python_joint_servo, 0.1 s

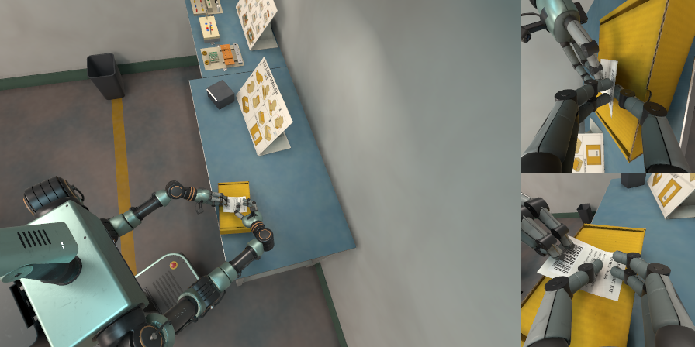R joints 27 -6 52 59 -72 2, 588 20 897, 17 87 -46, 97 -23 -7, 11, tips 0 -16 146, 12 14 147, -12 10 145. L joints -8 -6 99 45 -51 -55, 527 68 908, 65 -59 -47, -42 23 -88, 0, tips 0 13 147, 12 -3 145, -12 -4 144. Torso joints 810. Base. Camera 308 -300 2167, 32 28 -91, 78 -62 8
right.servo_j([0.477, -0.100, 0.913, 1.035, -1.262, 0.038])
right.gripper.move(0.011)
right.move_thumb(0.000, -0.016, 0.146)
right.move_index(0.012, 0.014, 0.147)
right.move_middle(-0.012, 0.010, 0.145)
left.servo_j([-0.132, -0.102, 1.735, 0.784, -0.892, -0.960])
left.gripper.move(0.000)
left.move_thumb(0.000, 0.013, 0.147)
left.move_index(0.012, -0.003, 0.145)
left.move_middle(-0.012, -0.004, 0.144)
torso.move(0.810)
base.move(0.000, 0.000, 0.000)

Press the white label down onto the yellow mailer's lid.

right.servo_j([0.480, -0.099, 0.885, 1.027, -1.255, 0.032])
right.gripper.move(0.018)
right.move_middle(-0.012, 0.025, 0.150)
left.servo_j([-0.133, -0.100, 1.747, 0.780, -0.902, -0.948])
left.gripper.move(0.009)
left.move_thumb(0.000, 0.018, 0.146)
left.move_index(0.012, -0.010, 0.145)
left.move_middle(-0.012, -0.010, 0.145)
